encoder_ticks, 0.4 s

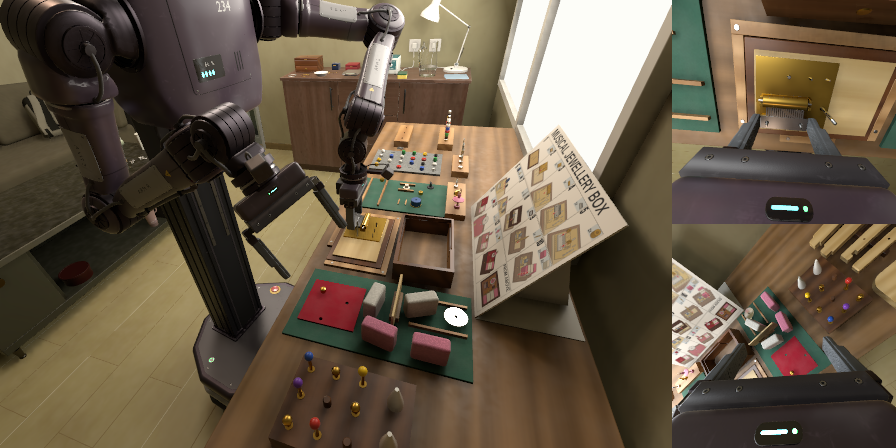R joints -16 4 -9 138 9 -88 29, 439 -182 230, 56 7 -82, -36 -88 -32, 110. L joints 80 39 -120 112 -58 -20 -10, 343 156 40, 0 0 -100, 20 -98 0, 67. Torso joints 781. Base. Camera 674 -489 550, -42 69 -59, 87 49 -5
1871,2099,1943,3623,2150,1049,2374,110,2956,2495,682,3319,1388,1816,1934,67,781,0,0,2048

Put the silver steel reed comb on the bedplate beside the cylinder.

1871,2099,1943,3623,2150,1049,2375,110,2958,2496,684,3321,1385,1817,1936,78,781,0,0,2048
